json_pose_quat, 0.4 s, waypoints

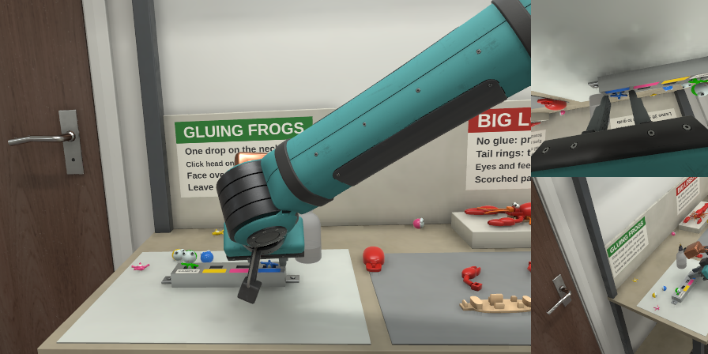R 493 278 842, 75 -24 -62, 29 96 -2, 33. Camera -199 451 1122, 95 -24 -20, -25 -97 -5
{"arm": {"position": [0.493, 0.278, 0.842], "rotation": [0.428, 0.127, 0.892, -0.071], "gripper": 0.033}}

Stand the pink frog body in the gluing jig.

{"arm": {"position": [0.487, 0.285, 0.854], "rotation": [0.416, 0.103, 0.901, -0.061]}}
